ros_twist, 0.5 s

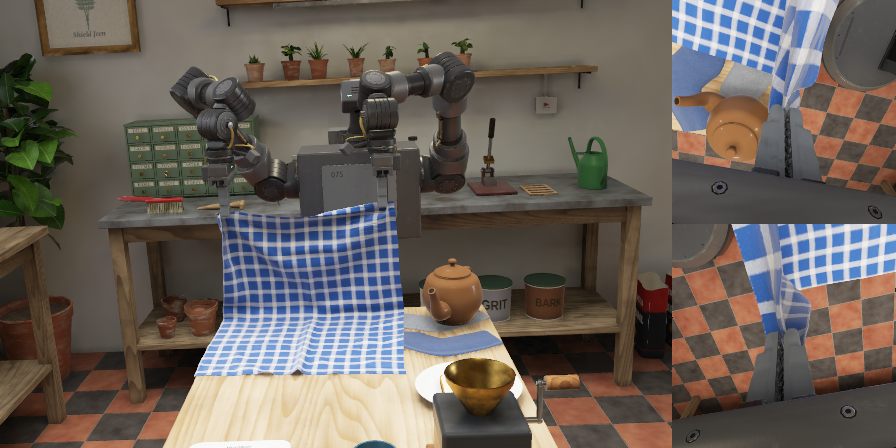R 497 -327 1141, -1 0 -100, 100 0 -1, 3. L 503 51 1148, -1 -1 -100, -100 0 1, 2. Camera 2132 -11 1501, -97 -3 -24, -2 100 -5

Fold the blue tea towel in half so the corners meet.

right_twist: {linear: {x: 0.172, y: -0.002, z: -0.117}, angular: {x: -0.01, y: -0.02, z: 0.00}}
right_gripper: {position: 0.005}
left_twist: {linear: {x: 0.183, y: -0.004, z: -0.117}, angular: {x: -0.02, y: -0.04, z: 0.00}}
left_gripper: {position: 0.000}
